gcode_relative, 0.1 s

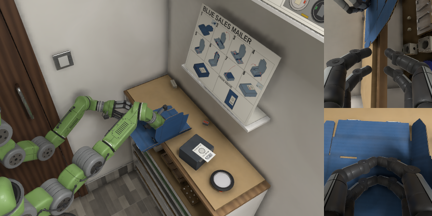R 795 36 897, 58 6 -82, 9 -100 0, 0, tips 19 -7 143, 18 3 144, -18 4 140, -18 -6 140. L 690 231 877, 82 -52 -24, -28 0 -96, 21, tips 18 18 147, 18 -19 147, -18 -19 147, -18 19 147. Base. Camera 292 -789 2050, 35 59 -73, 86 -50 0

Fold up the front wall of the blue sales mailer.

T1 M100 (thumb) 0.0 -5.6 5.0
T1 M100 (index) 0.0 7.0 8.4
T1 M100 (middle) 0.0 6.4 8.1
T1 M100 (ring) 0.0 -6.9 7.6
T2 G91 G1 X-0.3 Y0.1 Z-3.5 A-5.6 B3.8 C1.6 S12.7
T2 M100 (thumb) 0.0 -2.4 0.0
T2 M100 (index) 0.0 1.9 0.1
T2 M100 (middle) 0.0 1.9 0.1
T2 M100 (ring) 0.0 -2.1 0.0
